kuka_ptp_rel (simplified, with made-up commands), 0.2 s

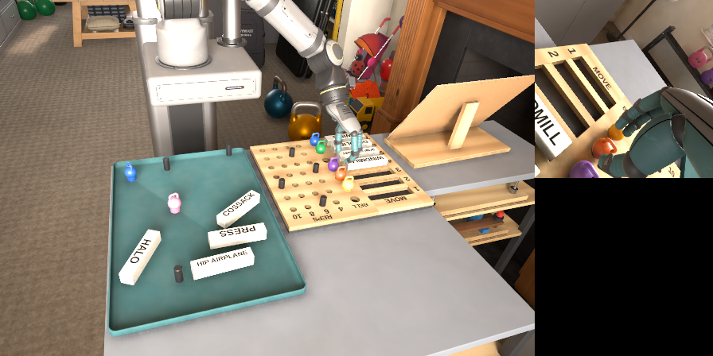R joints -3 58 51 106 69 -51 -71, 445 309 79, 2 -1 -100, 98 18 2, 33, tips 13 17 104, 17 62 106, 4 62 106. Torso joints 515. Base. Camera 1096 -95 548, -76 26 -60, 29 96 5

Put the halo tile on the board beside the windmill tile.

PTP_REL {A1 9.26, A2 -4.08, A3 -0.36, A4 4.86, A5 -3.37, A6 8.94, A7 -4.87}
GRIP(33.1)
SET_torso({t1 -1.0})
